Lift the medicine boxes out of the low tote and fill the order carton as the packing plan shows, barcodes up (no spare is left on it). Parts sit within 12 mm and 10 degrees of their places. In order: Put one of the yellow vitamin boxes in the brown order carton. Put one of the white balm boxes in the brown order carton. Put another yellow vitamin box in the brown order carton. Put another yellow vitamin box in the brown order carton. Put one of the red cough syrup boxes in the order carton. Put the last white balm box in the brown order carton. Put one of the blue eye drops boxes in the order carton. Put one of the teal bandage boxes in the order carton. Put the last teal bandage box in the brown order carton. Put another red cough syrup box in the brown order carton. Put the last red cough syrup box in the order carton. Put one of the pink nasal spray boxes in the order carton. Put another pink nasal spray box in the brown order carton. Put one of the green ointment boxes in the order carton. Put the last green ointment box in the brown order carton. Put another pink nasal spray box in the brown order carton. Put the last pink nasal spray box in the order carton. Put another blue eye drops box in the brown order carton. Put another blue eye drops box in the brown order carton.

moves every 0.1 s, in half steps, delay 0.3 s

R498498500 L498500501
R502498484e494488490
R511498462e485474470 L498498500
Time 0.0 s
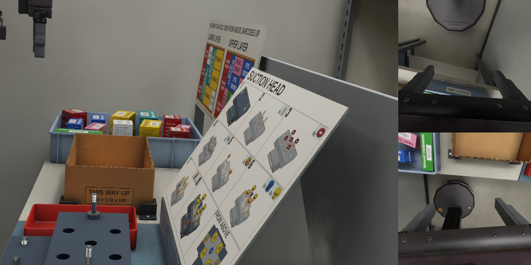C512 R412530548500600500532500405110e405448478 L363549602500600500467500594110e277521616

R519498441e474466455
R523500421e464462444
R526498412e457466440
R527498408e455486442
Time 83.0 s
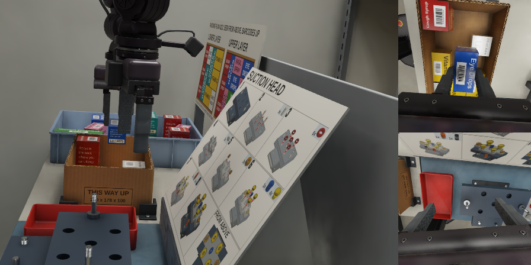C512 R479551448500600500533500406110e437463391 L461565535499600501599500514038e418466590

L529500438
L520498459
L507498482
L498498499498498499500
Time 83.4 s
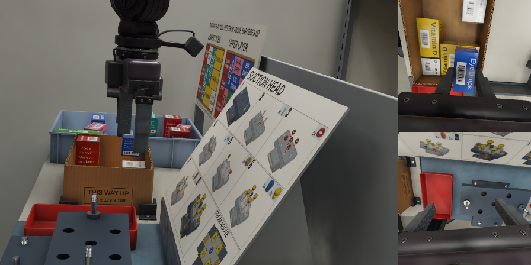C512 R479551448500600500533500406110e437463392 L471565515499600501599501514038e426468569

hold
hold
hold
hold
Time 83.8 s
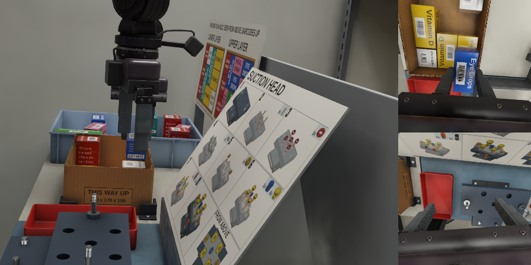C512 R479550448500600500533500406110e437463392 L473565512500600500599500515038e427469563

hold
hold
hold
L495510503
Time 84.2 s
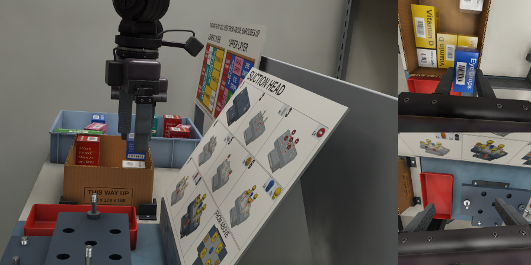C512 R479551448500600500533500406110e437463392 L473565511500600500599500515038e427469563

L493526505
L495550503
L497566500
L497556497
L498536499501500498514
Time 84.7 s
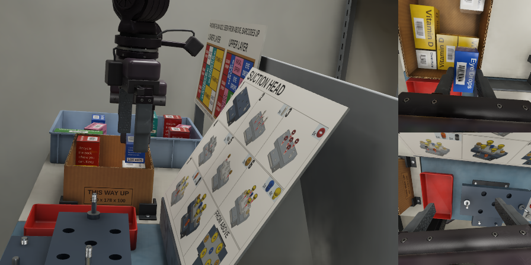C512 R479550448500600500533500406110e437463392 L473570512500600500599500515038e427473562

L497516500501502498506
hold
hold
L497496500
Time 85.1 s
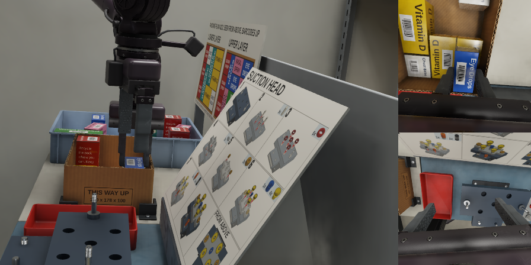C512 R479551448500600500533500406110e437463392 L473581512500600500599500515038e426478560

L497486500
L492476501
L470482498
L447492494e498492524
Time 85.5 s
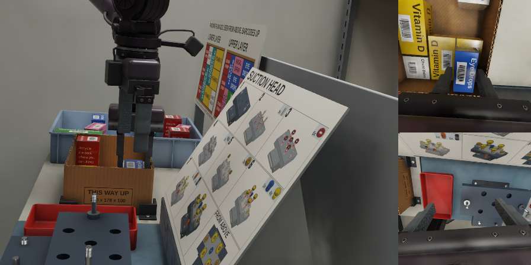C512 R479551448500600500533500406110e437463392 L473581511500600501599500514044e426478560

L437498493e496496526
L440502493e496500520
L461520496e499512502
L487536500
